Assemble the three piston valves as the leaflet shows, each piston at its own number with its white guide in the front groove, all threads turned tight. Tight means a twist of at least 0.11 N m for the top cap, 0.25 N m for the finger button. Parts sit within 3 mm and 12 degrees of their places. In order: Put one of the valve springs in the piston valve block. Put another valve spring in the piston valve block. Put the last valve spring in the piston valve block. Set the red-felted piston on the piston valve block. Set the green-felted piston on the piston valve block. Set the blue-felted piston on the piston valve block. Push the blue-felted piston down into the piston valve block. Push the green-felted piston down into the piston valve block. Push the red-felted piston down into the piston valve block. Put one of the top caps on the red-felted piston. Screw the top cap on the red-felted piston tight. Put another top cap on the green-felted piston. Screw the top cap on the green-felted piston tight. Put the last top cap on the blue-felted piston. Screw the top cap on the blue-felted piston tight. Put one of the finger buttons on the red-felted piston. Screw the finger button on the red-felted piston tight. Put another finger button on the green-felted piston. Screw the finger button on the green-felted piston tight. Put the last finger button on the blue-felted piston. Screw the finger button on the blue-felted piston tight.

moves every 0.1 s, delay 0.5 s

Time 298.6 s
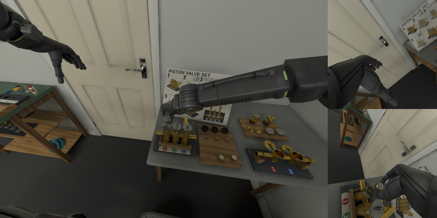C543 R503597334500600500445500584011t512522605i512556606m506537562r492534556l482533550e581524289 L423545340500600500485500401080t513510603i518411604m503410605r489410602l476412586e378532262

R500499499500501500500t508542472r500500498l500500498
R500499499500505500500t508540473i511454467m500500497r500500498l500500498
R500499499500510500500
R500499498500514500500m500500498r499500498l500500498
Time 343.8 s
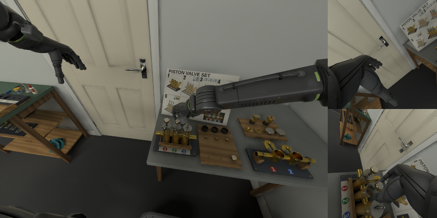C543 R515597332500600500446500584021t512516605i513562605m505537562r492534556l483533550e589521283 L423545340500600500485500401080t513510603i518411604m503410605r489410602l476412586e378533262

hold
hold
Rt500505500i500495500
hold
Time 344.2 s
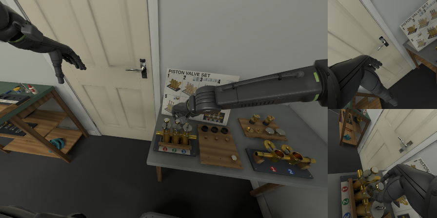C543 R514598332500600500447500585021t512516605i513562605m505537562r492534556l483533550e589521283 L423545340500600500485500401080t513510603i518411604m503410605r489410602l476412586e378533262

Rt500505500i500495500
Rt500505500i500495500
Rt500505500i500495500
Rt500505500i500499500
Rt501509497i501490497r500500499
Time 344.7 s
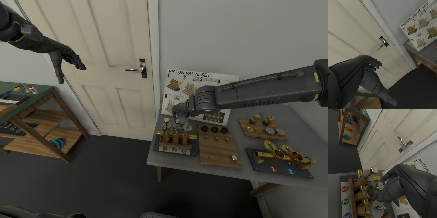C543 R515598332500600500447500585016t512519605i513559605m505537562r492534556l483533550e589521283 L423545340500600500485500401080t513510603i518411604m503410605r489410602l476412586e378533262

Rt503528488i505471487m500500498r500500498l500500498
Rt506542474i509458472m500500497r500500497
Rt507545470i510456467l500500498
Ri510456466m500500497r500500498l500500498
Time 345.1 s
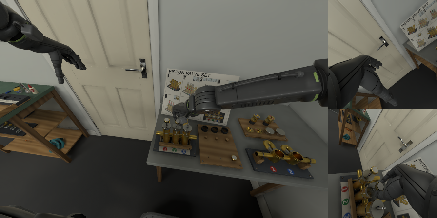C543 R514597332500600500447500585011t512523605i513556606m505537562r492534556l483533550e589521283 L423545340500600500485500401080t513510603i518411604m503410605r489410602l476412586e378533262

Ri511454466r500500498
R500499499500502500500t508541472m500500497r500500498l501500498
R500499499500507500500i511453466r500500498
R500499498500511500500
